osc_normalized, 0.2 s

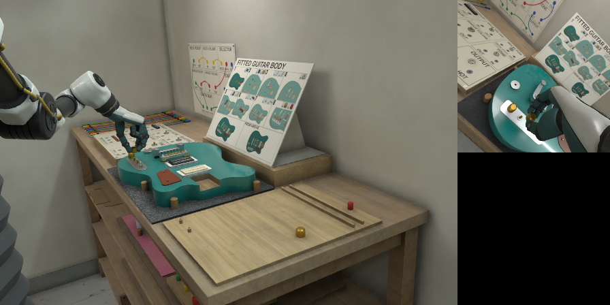R 638 -217 941, -1 0 -100, 63 -78 0, 10, tips 15 34 124, 23 60 125, 6 59 125, -11 43 56, -22 42 51. Base. Camera -529 -570 1272, 95 6 -30, 4 -100 -7

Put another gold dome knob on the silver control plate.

[0.052, 0.032, -0.042, 0.000, 0.001, 0.033, 1.00, 0.000, 0.000, 0.000, 0.000, 0.000, 0.000, 0.000, 0.000, 0.000, 0.000, 0.000, 0.000, 0.000, 0.000, 0.000, 0.000, 0.000, 0.000]
